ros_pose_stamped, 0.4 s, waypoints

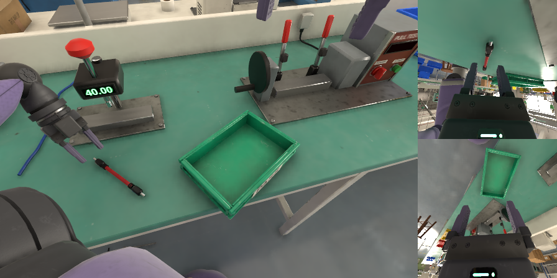R 323 60 363, 0 0 -100, 0 100 0, 68. L 205 410 57, -4 -51 -86, 100 -7 0, 36. Camera 119 42 421, 55 31 -78, 50 -87 0
right_pose: {position: {x: 0.3226, y: 0.0595, z: 0.3631}, orientation: {x: 0.000, y: -1.000, z: 0.000, w: 0.001}}
right_gripper: {position: 0.0680}
left_pose: {position: {x: 0.2053, y: 0.4100, z: 0.0567}, orientation: {x: 0.704, y: 0.659, z: -0.195, w: 0.180}}
left_gripper: {position: 0.0358}

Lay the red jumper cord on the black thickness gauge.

right_pose: {position: {x: 0.3221, y: 0.0591, z: 0.3624}, orientation: {x: 0.000, y: -1.000, z: 0.000, w: 0.000}}
left_pose: {position: {x: 0.2065, y: 0.4151, z: 0.0379}, orientation: {x: 0.703, y: 0.661, z: -0.191, w: 0.177}}
